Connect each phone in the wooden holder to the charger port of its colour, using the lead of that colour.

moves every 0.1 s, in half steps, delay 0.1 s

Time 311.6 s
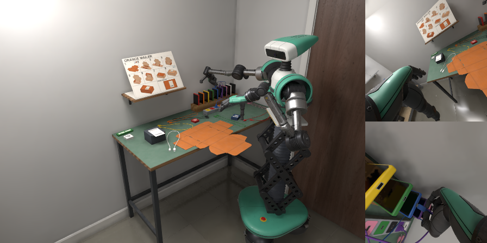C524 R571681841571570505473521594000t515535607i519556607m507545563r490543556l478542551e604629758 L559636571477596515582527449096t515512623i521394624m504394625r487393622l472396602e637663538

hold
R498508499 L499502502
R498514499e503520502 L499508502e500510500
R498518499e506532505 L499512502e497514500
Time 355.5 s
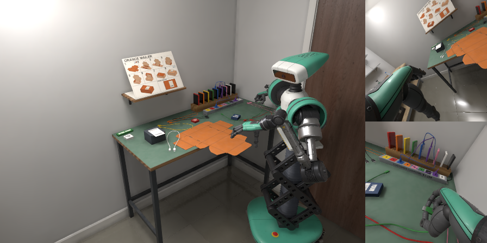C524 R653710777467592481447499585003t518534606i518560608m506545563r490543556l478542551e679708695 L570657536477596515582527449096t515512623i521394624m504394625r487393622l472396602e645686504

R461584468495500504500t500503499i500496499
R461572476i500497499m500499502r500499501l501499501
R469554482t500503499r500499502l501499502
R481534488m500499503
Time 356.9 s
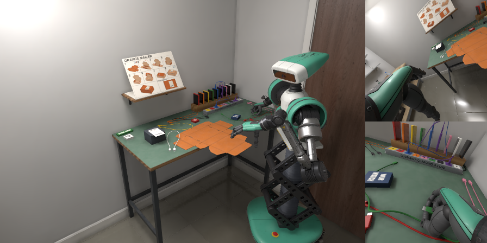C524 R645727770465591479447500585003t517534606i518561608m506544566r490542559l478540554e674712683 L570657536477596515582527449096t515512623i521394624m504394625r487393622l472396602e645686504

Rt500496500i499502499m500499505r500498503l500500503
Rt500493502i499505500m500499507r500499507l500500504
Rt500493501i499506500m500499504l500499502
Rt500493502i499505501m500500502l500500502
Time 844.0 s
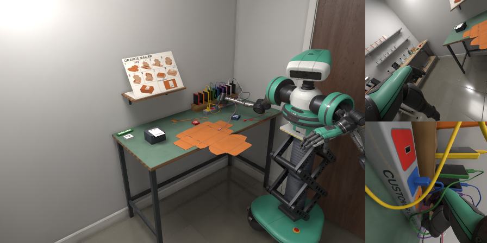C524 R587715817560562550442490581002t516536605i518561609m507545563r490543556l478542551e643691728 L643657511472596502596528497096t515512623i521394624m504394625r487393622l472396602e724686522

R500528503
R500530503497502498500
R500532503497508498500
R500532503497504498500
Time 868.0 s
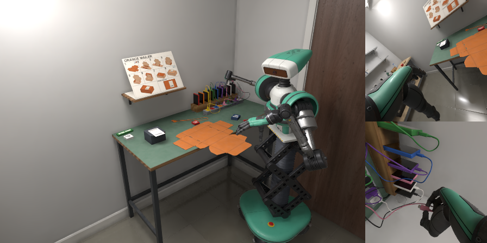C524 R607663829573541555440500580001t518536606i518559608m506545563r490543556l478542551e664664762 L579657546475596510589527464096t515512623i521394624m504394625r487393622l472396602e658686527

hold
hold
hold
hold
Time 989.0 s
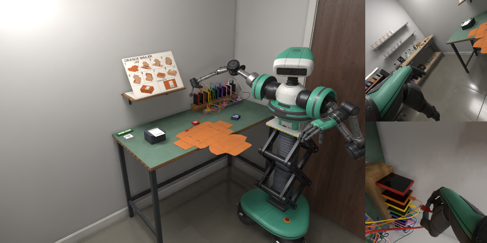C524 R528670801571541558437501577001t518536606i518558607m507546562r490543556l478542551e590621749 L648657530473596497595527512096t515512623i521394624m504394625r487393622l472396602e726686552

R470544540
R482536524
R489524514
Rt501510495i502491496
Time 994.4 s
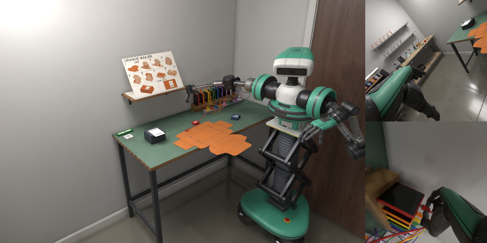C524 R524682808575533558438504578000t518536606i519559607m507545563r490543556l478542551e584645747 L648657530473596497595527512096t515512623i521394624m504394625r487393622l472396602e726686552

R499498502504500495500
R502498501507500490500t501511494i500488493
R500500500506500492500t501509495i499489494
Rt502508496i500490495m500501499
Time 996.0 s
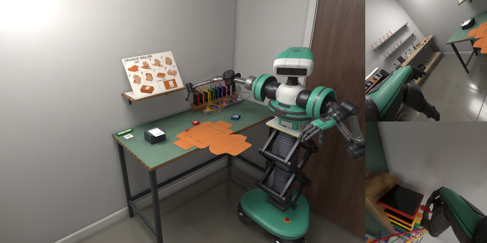C524 R524682807571543555437503578001t517535606i518559608m507545564r490543557l478542552e584635747 L648657530473596497595527512096t515512623i521394624m504394625r487393622l472396602e726686552

Rt501503499
Rm500500501r500499501l500499501
hold
R500500500499500502500t501505498i501495498
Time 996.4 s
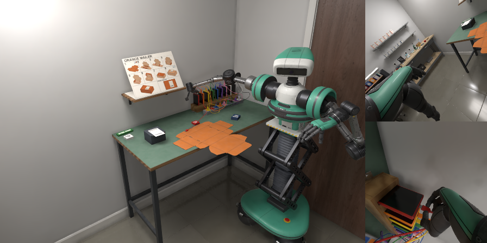C524 R523682807571543555438504578001t518535606i518559608m507545564r490542557l478541552e584635747 L648657530473596497595527512096t515512623i521394624m504394625r487393622l472396602e726686552

R498500499493500510500t501503499i501497499
R500500500487500518500
R502498501484500521500
R502500501483500520500
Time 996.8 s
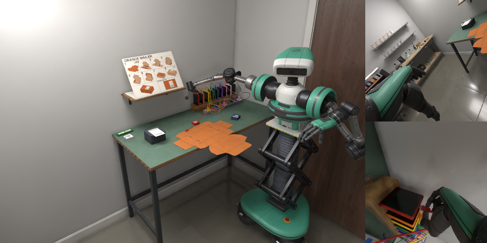C524 R523682807567552552437503578001t518535606i519559608m507545565r490542558l478541553e586628748 L648657530473596497595527512096t515512623i521394624m504394625r487393622l472396602e726686552

R500500500489500512500
R500500500496500505500
hold
hold
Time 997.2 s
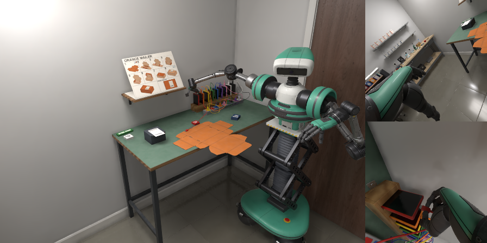C524 R523683807563560549437503578002t518535606i519559608m507545565r490542558l478541553e588625748 L648657530473596497595527512096t515512623i521394624m504394625r487393622l472396602e726686552

R498498499500506500500t500504498i500496498
R498500499500510500500t501505497i501495497m500500499r500501499l501500499
R498502499500508500500t501506497l500501499
R500504500m500500498r500501498
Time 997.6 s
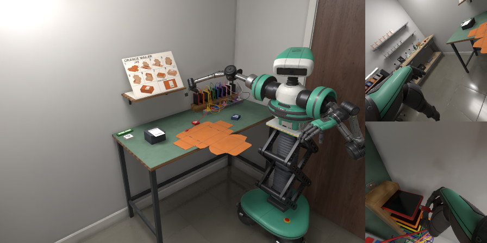C524 R523682807565561546440503580001t518536606i518559608m507545564r490542558l478541552e587629748 L648657530473596497595527512096t515512623i521394624m504394625r487393622l472396602e726686552

R501504498i501493497l500501499
Rt501508497i501492496
R498504499t501509496i501491495
Rt501510495i501490494
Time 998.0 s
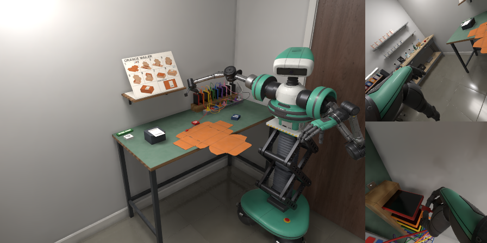C524 R523683807565561546441503581001t518536606i518559608m507545563r490543556l478542551e586629748 L648657530473596497595527512096t515512623i521394624m504394625r487393622l472396602e726686552

Rt502511495i502489494
R500502500t502512494i502488493
hold
hold
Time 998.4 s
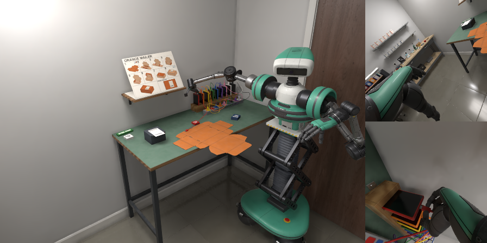C524 R523683807565561546441503581001t517536606i518559608m507545563r490543556l478542551e586629748 L648657530473596497595527512096t515512623i521394624m504394625r487393622l472396602e726686552

hold
R498502499508500493500
R498502496517500488500
R496502495519500484500t502511495i502489494
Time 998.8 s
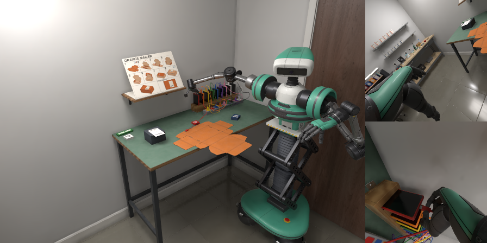C524 R523683807568555549441501581001t518536606i518559608m507545563r490543556l478542551e585632748 L648657530473596497595527512096t515512623i521394624m504394625r487393622l472396602e726686552

R495502496519500484500
R496502499516500485500
R501504498514502488500
hold
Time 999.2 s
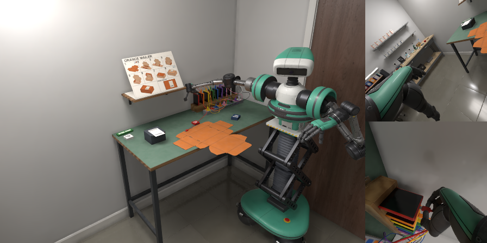C524 R523682806573543554441497581001t518536606i518559608m507545563r490543556l478542551e584646747 L648657530473596497595527512096t515512623i521394624m504394625r487393622l472396602e726686552

R501502498
hold
hold
R500502500t502512494i503487493
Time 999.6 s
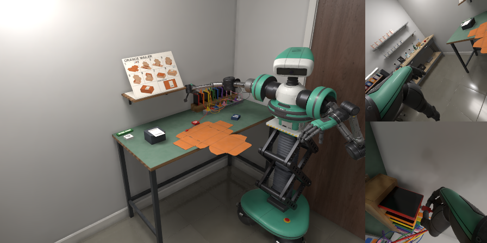C524 R523682806573541554442497581001t518536606i518559608m507545563r490543556l478542551e584648747 L648657530473596497595527512096t515512623i521394624m504394625r487393622l472396602e726686552

R500504500503500500500t503516490i504483489
R500506500t502517490
R501508498503500502500
R500508500t503517490i504482489
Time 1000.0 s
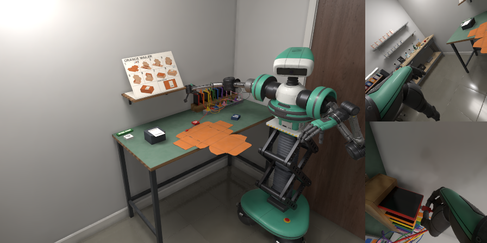C524 R523683806573541555442495581000t517537606i518560608m507545563r490543556l478542551e584647747 L648657530473596497595527512096t515512623i521394624m504394625r487393622l472396602e726686552

R500508500503500502500
hold
R498508499
hold
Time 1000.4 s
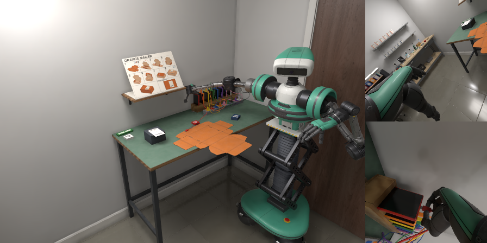C524 R523683806572541556442492581000t516537606i518560608m507545563r490543556l478542551e584647747 L648657530473596497595527512096t515512623i521394624m504394625r487393622l472396602e726686552

hold
R500510500t505519488i505479486
R502512501502498501500t506524484i506476482
R502514501502496501500t506524483i506475481
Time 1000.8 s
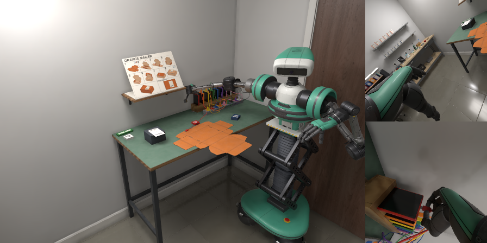C524 R523683806572541556442491581000t516538605i518559608m507545563r490543556l478542551e585646747 L648657530473596497595527512096t515512623i521394624m504394625r487393622l472396602e726686552

R500516500503496500500t506524483
R499516502502500501500
R498520499502504501500e502554497
R500520497e502556497
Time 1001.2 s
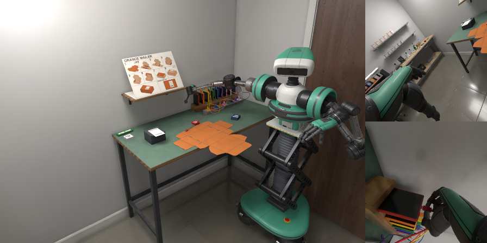C524 R523683806571541557442488581000t515538605i518559607m507545563r490543556l478542551e585648747 L648657530473596497595528512096t515512623i521394624m504394625r487393622l472396602e726686552

Re501528498
hold
R500518497
hold
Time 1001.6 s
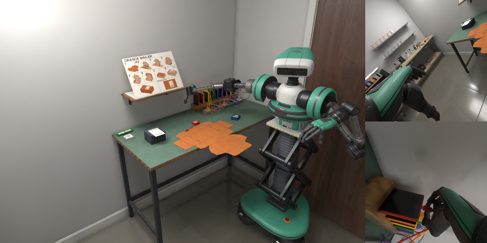C524 R523684806571541557443488581000t515538605i518559607m507545563r490543556l478542551e585650747 L648657530473596497595528512096t515512623i521394624m504394625r487393622l472396602e726686552

hold
hold
R498520499
R498522499
R500524497
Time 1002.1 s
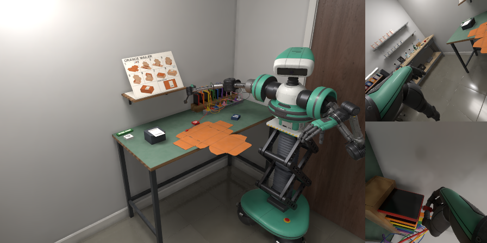C524 R523684806571541557443487581000t515538605i518559607m507545563r490543556l478542551e585651747 L648657530473596497595528512096t515512623i521394624m504394625r487393622l472396602e726686552

R498528499498498496500
R498528499
R498526499497500498500
hold
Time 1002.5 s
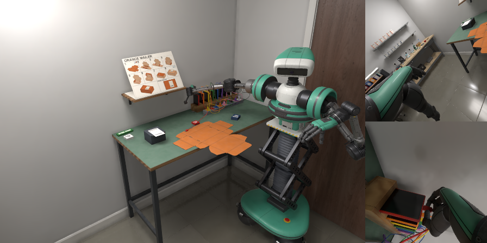C524 R523685806571541557443487581000t515539605i518560607m507545563r490543556l478542551e585652747 L648657530473596497595528512096t515512623i521394624m504394625r487393622l472396602e726686552

hold
hold
R498526499t507522485i506476484
R498528499
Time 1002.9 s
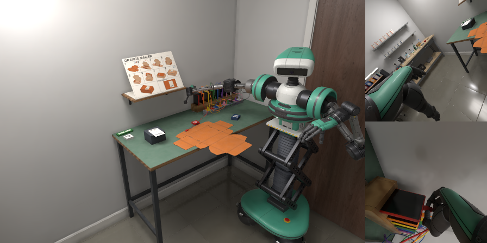C524 R523685806571541556443487581000t514539605i518560607m507545563r490543556l478542551e585652747 L648657530473596497595528512096t515512623i521394624m504394625r487393622l472396602e726686552

Rt507520486i505477484
hold
R498520499495500494500t507519487i505478485
R498512499493500492500
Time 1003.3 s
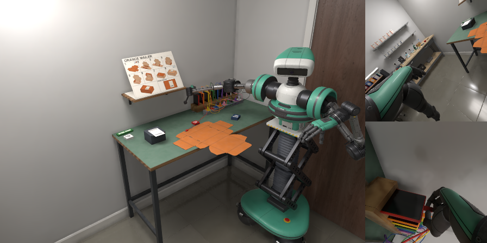C524 R523685806572541556443488581000t513539604i518560608m507545563r490543556l478542551e584653746 L648657530473596497595528512096t515512623i521394624m504394625r487393622l472396602e726686552

R497508500492498491500
R497502500490498490500
R497498500490498493500
R497496500492498494500i505479486
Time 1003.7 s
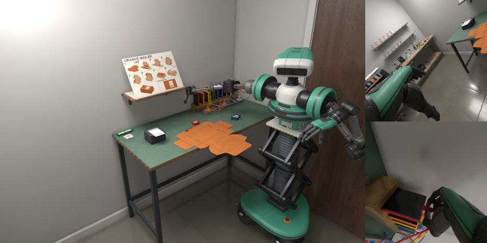C524 R523685806574541554443496582000t514538605i518560608m507545563r490543556l478542551e584652746 L648657530473596497595527512096t515512623i521394624m504394625r487393622l472396602e726686552

R497496500
hold
hold
R500498500t503516490i503484490
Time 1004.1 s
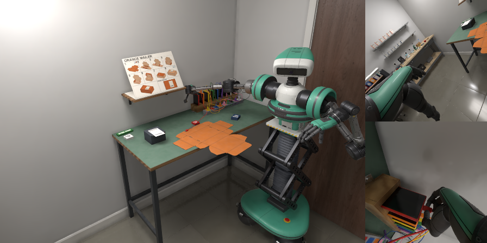C524 R523684806574541553442499581000t515538605i518559608m507545563r490543556l478542551e584652746 L648657530473596497595527512096t515512623i521394624m504394625r487393622l472396602e726686552

Rt501506497i501494497
Rt500499500i499500500
R500500500t500498500i499501500
Rt500498500i500501500
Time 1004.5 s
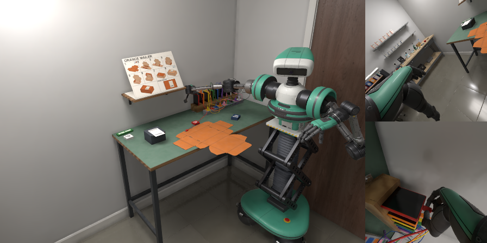C524 R523684806574541554442499581001t515536606i518560608m507545563r490543556l478542551e584652746 L648657530473596497595527512096t515512623i521394624m504394625r487393622l472396602e726686552

R502494501t500498500i500502500
R498480496499498502500t500494501i499505499m500500502r500499501l500499501
R491470488498494503500t501496501i499503499m500499504r500499502
R490472480496492502500t501493501i499506500m500500506r500497503l501497503e506494509
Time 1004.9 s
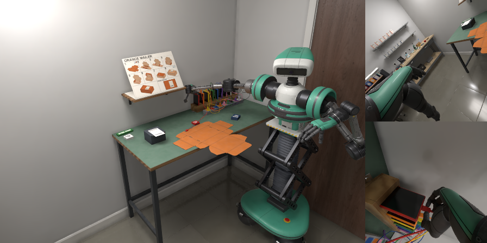C524 R522682806573542554441499581007t515532606i518564608m507545564r490542557l478542551e585648747 L647657530473596497595527512096t515512623i521394624m504394625r487393622l472396602e726686552

R498476483496494502500t501495500m500500506r500499506l501498505e514526508
R507478490496496505500t501496500m500500506r500499504l501499505
R508478493496496505500i500501500m500499505r500500503
R507478490498494503500t501499500r500500502l500500502
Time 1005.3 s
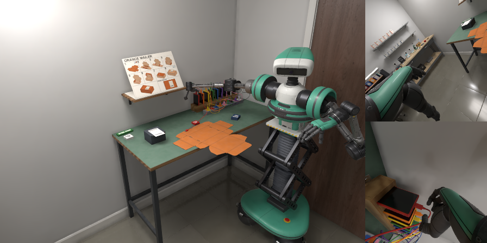C524 R522677803569545556437499578015t516526606i517569608m507544571r490541562l478539557e588653749 L647657530473596497595527512096t515512623i521394624m504394625r487393622l472396602e726686552

R504478488498494503500r500500502l500500502
R504480488498494503500r500500502
R506478482496494505500r500500502l501500502
R522470451492492507500m500500501r500500502
